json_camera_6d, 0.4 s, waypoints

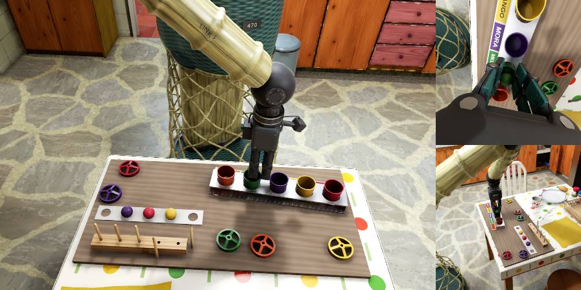R 101 52 827, -2 73 68, -17 67 -72, 27. Camera 1401, 2 -73 -68
{"arm": {"position": [0.101, 0.052, 0.827], "rotation": [0.986, 0.129, -0.106, -0.166, 0.670, -0.724], "gripper": 0.027}}

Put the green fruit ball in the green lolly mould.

{"arm": {"position": [0.102, 0.060, 0.835], "rotation": [0.986, 0.130, -0.106, -0.166, 0.670, -0.724], "gripper": 0.027}}
